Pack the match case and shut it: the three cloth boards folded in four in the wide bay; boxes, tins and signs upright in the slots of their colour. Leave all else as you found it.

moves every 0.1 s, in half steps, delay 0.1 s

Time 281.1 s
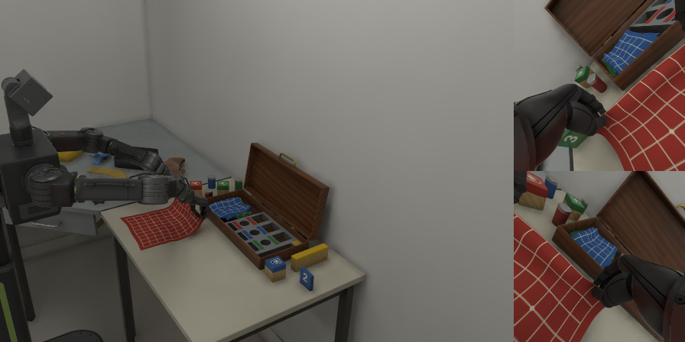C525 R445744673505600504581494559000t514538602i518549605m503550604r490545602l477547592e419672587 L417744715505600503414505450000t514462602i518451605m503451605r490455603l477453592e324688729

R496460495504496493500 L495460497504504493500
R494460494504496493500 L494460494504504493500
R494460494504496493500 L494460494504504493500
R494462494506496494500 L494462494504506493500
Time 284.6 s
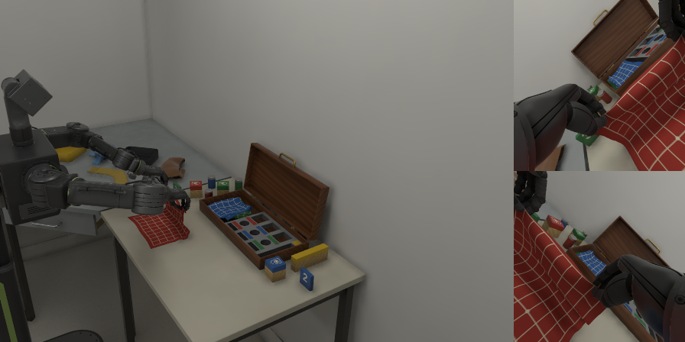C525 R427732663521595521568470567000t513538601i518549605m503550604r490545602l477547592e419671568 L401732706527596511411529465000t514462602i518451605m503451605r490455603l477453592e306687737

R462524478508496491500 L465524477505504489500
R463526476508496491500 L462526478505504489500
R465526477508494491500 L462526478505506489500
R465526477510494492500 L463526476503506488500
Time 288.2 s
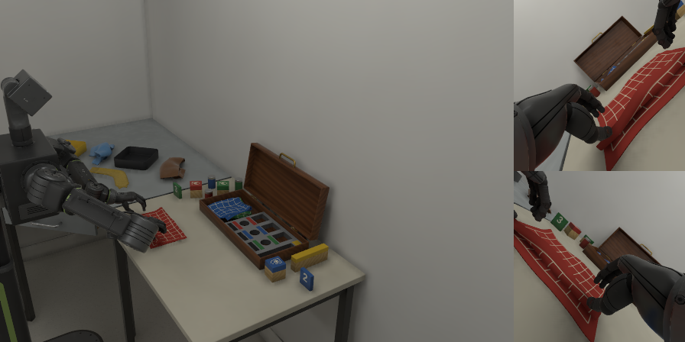C525 R405753650533587537558450564025t513521604i518558605m503558605r490559602l477560592e413695559 L379753692547587515418550473026t512480604i517442605m503441606r490441603l477440592e290704733

hold
hold
hold
hold
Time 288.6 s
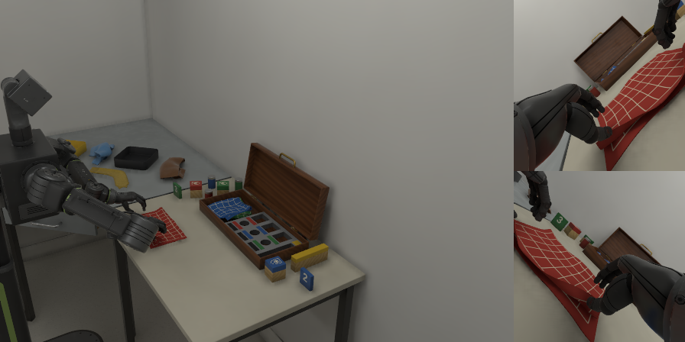C525 R405753650533587537558450564025t513521604i518558605m503558605r490559602l477560592e413695559 L379752692547587515418550473026t512480604i517442605m503441606r490441603l477440592e290704733

R496502495494500506500 L497502498499500509500
R494504494488500511500 L493504496496500517500e513488506
R493506493482500517500 L492506495492500523500e516482508
R492508495479500517500 L491508496493500526500e518480509
R492508495478500519500 L491508496491500528500
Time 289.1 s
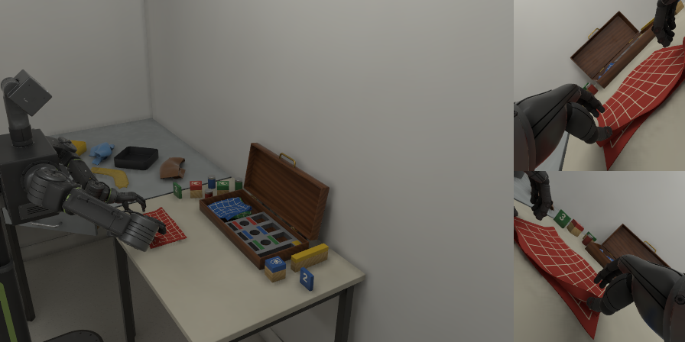C525 R405754649529590533560457567025t513521604i518558605m503558605r490559602l477560592e413694559 L379753692541590514414543472026t513480604i518442605m503441606r490441603l477440592e291703734

R490508493478500519500 L489508495491500528500
R490506493483500515500 L488508492492500523500
R488506492487500513500 L488508492494500517500
R487506491489500510500e506488509 L488506492496500514500
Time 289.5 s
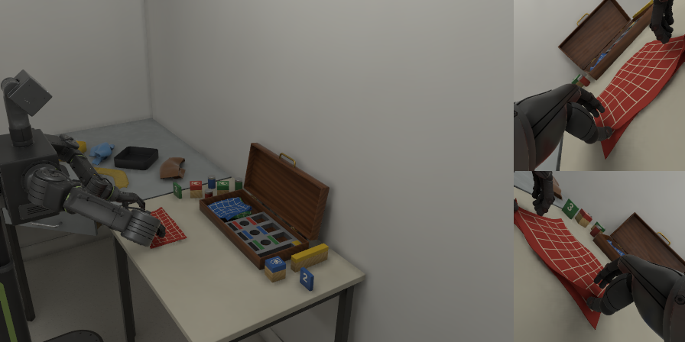C525 R403755647518596521564472571025t513521604i518558605m503558605r490559602l477560592e415691560 L376755691526596509409527470026t513480604i518442605m503441606r490441603l477440592e294700735

R487506491490500508500 L487506491497500512500
R485504490494500506500 L485504490
R483502489 L483502489
R482500488 L482500488
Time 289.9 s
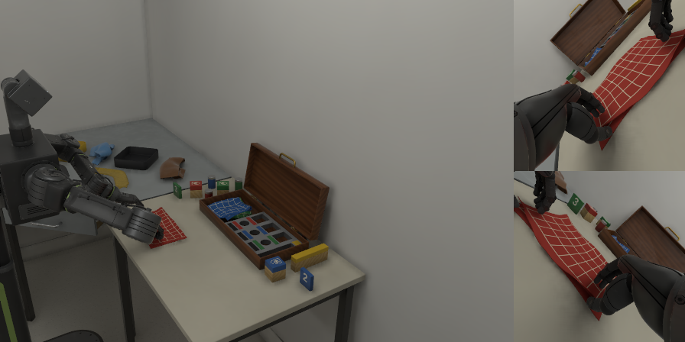C525 R401756646514598516565478573025t513521604i518558605m503558605r490559602l477560592e415690561 L375756690520598507407521469026t513480604i517442605m503441606r490441603l477440592e295700735

R482500488 L480500487
R482500488 L480500487
R482500488 L482500488
R482498488 L482498488
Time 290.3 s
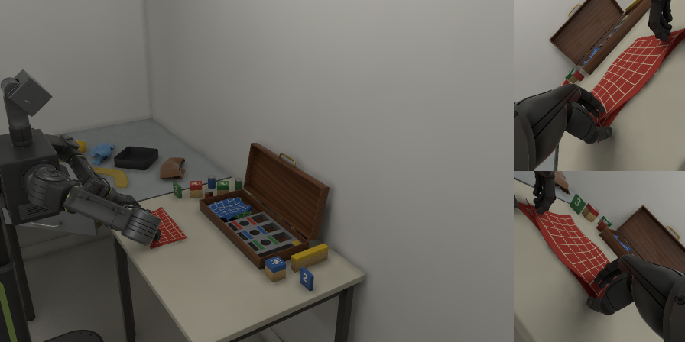C525 R398757644514598516565479573025t513521604i518558605m503558605r490559602l477560592e415690560 L372757688520598507407521469026t513480604i518442605m503441606r490441603l477440592e294701735

R480498487 L482498488
R480498487 L482498488
R480500487 L482500488
R482500488 L480500487
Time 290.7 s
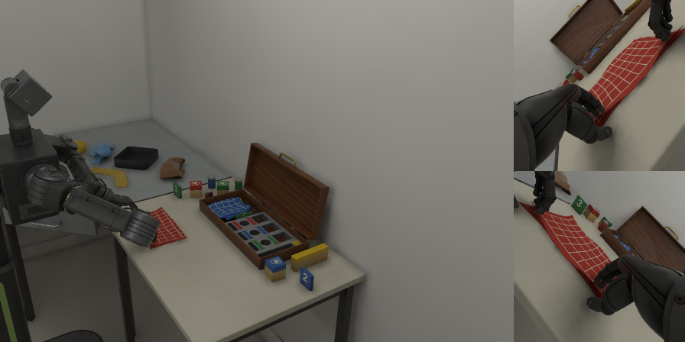C525 R395756642514598516565479573025t513521604i518558605m503558605r490559602l477560592e414692559 L369756686520598507407521469026t513480604i517442605m503441606r490441603l477440592e292702734

R482500488e500500500 L482500488e496500502
R487500491 L487498491
hold
hold
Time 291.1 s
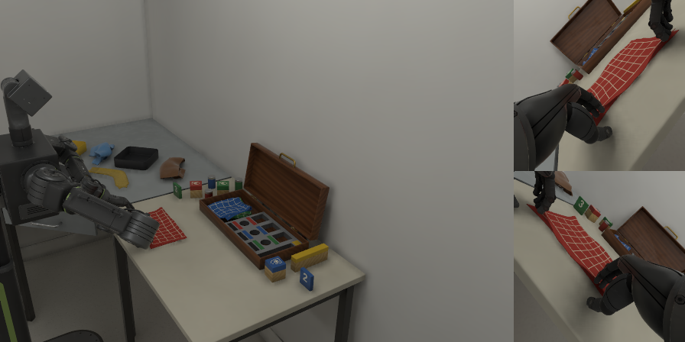C525 R392757640514598516565479573025t513521604i518558605m503558605r490559602l477560592e414692559 L366757684520598507407521469026t513480604i518442605m503441606r490441603l477440592e292702734

hold
R500490500499494502500t500498500i500502500m500502499r500502500l500502500 L500492500499504502500t500501500i500499500m500499500r500499500l500498500
R502482501497490501500t500497500i500503500m500503499r500503500l500503500 L502484501499510502500t500502500i500498500m500498500r500498500
R503478502496488502500m500503500 L503478502499514502500t500503500i500497500r500497500l500497500
